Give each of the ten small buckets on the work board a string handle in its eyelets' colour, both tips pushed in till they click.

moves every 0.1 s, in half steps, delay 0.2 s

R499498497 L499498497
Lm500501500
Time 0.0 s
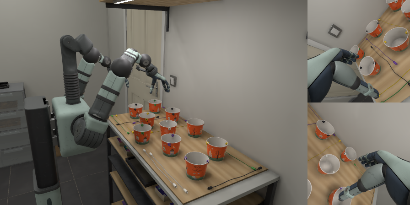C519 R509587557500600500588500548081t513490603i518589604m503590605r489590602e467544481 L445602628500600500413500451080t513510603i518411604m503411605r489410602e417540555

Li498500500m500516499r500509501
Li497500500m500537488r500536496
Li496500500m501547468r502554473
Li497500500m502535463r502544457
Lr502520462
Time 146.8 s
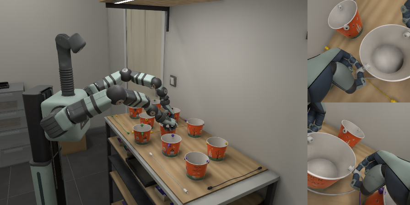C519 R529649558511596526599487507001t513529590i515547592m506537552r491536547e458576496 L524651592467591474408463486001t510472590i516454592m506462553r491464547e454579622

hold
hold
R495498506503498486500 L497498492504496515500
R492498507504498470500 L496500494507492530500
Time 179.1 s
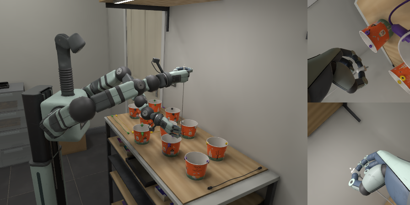C519 R537546507535482592593500464002t515527591i517546592m506537553r491536547e439571434 L538627507594531517484494599001t514472590i520454591m505463557r492466551e456568573

Lt503495498i497504498m500500498 B503494507
Lr500499498 B508485519
Li500504498m500499498r500499498 B515474534
B521463546
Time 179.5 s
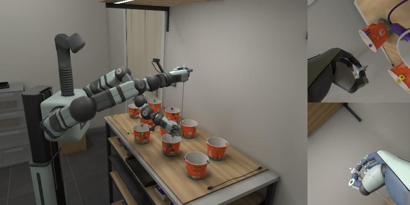C519 R537545508534482592594499465002t515527591i517546592m506537553r491536547e440571434 L539627509593531518483494598001t515473590i516454592m505463554r492466549e456568572

B526455557
Lt501494497r500499499 B530449565
Lt501493497i501506497 B533445571
B534443573
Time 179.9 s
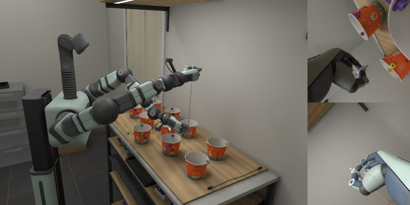C519 R549546515521482596598500479002t515527591i517546592m506537553r491536547e460571429 L550627516590532531469494595002t516473590i516453592m505462553r492465547e459568568

Lt501492497 B534444573
Li501507497 B533447570
B530451564
B525458555
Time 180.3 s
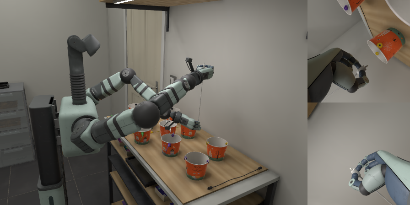C519 R564546528500482598600500500002t515527591i517546592m506537553r491536547e495571426 L565627529581531549450494586002t516472590i515453592m505462553r492464547e464568561

Li502508496 B519466543
Lt501492496 B513476530
B507487517
Lt500491496i500508495
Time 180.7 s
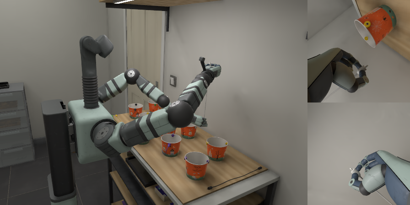C519 R573546540485482597599500515002t515527591i517546592m506537553r491536547e522571428 L574628541573532561437494578002t516472591i516454592m505462552r492464547e469568558

Lt501491496i500509495
hold
hold
Lt501490495i501509494
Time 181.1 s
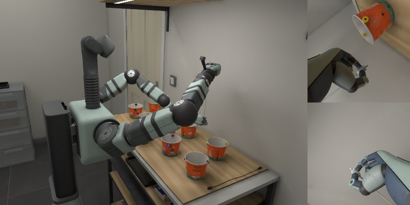C519 R572545542483482597598499517002t515527591i517546592m506537553r491536547e526571429 L574627543572531562436494577001t516472591i516454592m505462552r492464547e470567557

hold
hold
hold
Lt501489495i502510494
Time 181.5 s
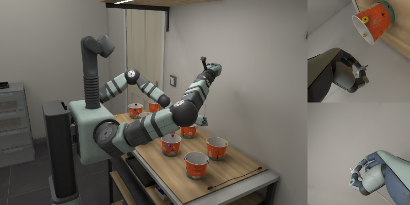C519 R574546541483482597599500517002t515527591i517546592m506537553r491536547e526571429 L574627543572531562436494577001t516472591i515454592m505462552r492464547e470568557

hold
hold
R506510514494496495500t502514493i502488492 L479488496493494496500t502487493i502512492
R513522527486492488500t502516491i502486490 L460478495485486495500t502485491i502514490
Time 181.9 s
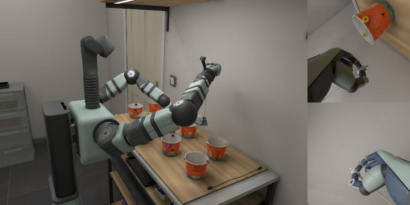C519 R573546542483482597599500517002t515527591i517546592m506537553r491536547e526571429 L574627543572531562436494577001t516472591i516454592m505462552r492464547e470568557

R518536540479488483500t502517490i503485490 L444466496479478494500t502484491
R522544545477486479500 L437462500474474494500
R523552543475486478500 L437460504472474493500i503515490
R521556538473486478500 L441462511471474492500t502483490i504516489
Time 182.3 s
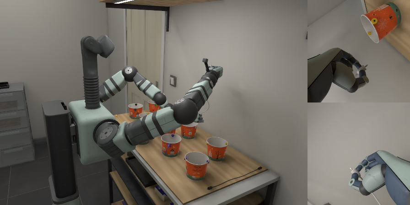C519 R577552548476495597597493524002t515527591i516546592m506537553r491536547e528571434 L565623542566537566428505569001t516472590i516454592m505462552r492464547e467564558

R518558531473486478500 L446464518470474494500
R514560525473488478500 L452466525469474495500
R509562518473488478500 L456468534468474497500
R507566513472488479500 L462474539470474498500e479496528
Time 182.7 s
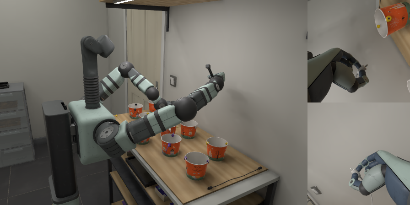C519 R582565555467518593592483536002t515527591i515546592m506537553r491536547e529573446 L554615545555548568417522551001t516472590i515454592m505462552r492464547e462559561

R504568506472490479500 L469478545470474498500
R499570502472492479500 L473482549468476497500
R496570496473492478500 L478484552467476499500
R491570491473494478500 L483488556469476500500
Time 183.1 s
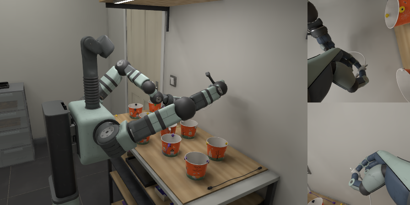C519 R583578557464538585586478546002t515527591i515546592m506537553r491536547e530575452 L547611552545561565411532532001t516472590i515454592m505462552r492464547e457558566

R488570487474496480500 L487492556469476500500
R487568487474496480500 L490498555469476500500
R485564486476496481500 L493502555468476502500
R481562484478496482500 L494506553468476502500
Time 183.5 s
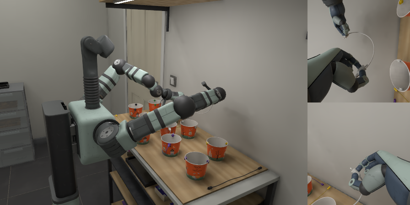C519 R582596555469561573580475555002t516527591i515546592m506537553r491536547e529574453 L543609564534577555407538504001t516472590i515454592m505462552r492464547e452558573

R479560483477498484500 L495508551469476500500
R479558483479498485500 L495512546470476501500
R476552486481500484500 L495516542470474503500e506522519
R476548486481500484500 L495518538470474503500e510524516
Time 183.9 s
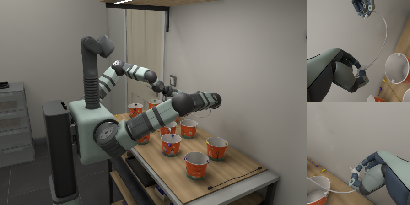C519 R580610551476576560575475561002t516527591i515546592m506537553r491536547e528571451 L542611575525588541409535479001t516472590i515454592m505462552r492464547e450560579

R477544488481500484500 L495520533471474504500e512522513
R476542490482500487500 L494522530472472502500
R474536494484502487500 L493524523472472502500
R475532496487502487500e494494513 L489528517471472504500t501483490i504516488
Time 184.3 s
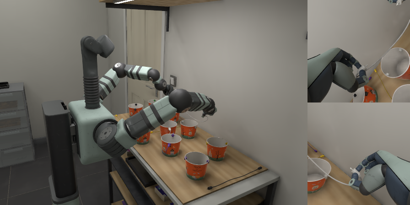C519 R575621549486586550572475564002t516527591i515546592m506537553r491536547e526567451 L541616582516596524414526455001t516472590i515454592m505462552r492464547e451564582

R474528498487502487500 L487528512471472504500
R475526501488502489500 L487530509474472503500e512506495
R476522504488502489500 L485530504474472503500e510498489
R475518505488502487500 L483532498473470504500e511496488
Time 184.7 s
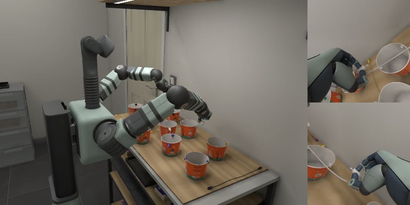C519 R571628548495591541571475566002t516527591i515546592m506537553r491536547e523564453 L539622585511599506426513434001t516472590i515454592m505462552r492464547e453568583

R475512510490502488500 L481532493475470505500e512500490
R477510511491502491500 L479532487476472504500e510498489
R481508511493502492500 L481528488480476504500e505496489
R485506508495502493500 L485520490486482502500e504496491
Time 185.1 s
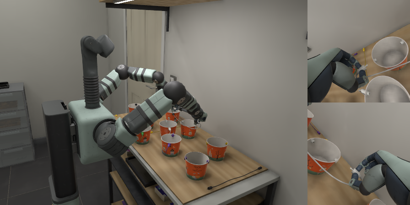C519 R566632549503594533570474567002t516527591i515546592m506537553r491536547e520562458 L536629584509599490442497419001t516472590i515454592m505462552r492464547e454567582

L492510494493490501500e505498494
hold
R498498499
hold
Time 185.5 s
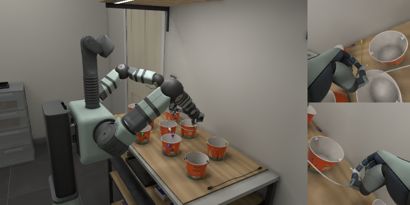C519 R564633551507595530570474567002t516527591i515546592m506537553r491536547e518560462 L533633583509598482451489413001t516472590i515454592m505462552r492464547e454566580

hold
hold
R499498497
R500498496
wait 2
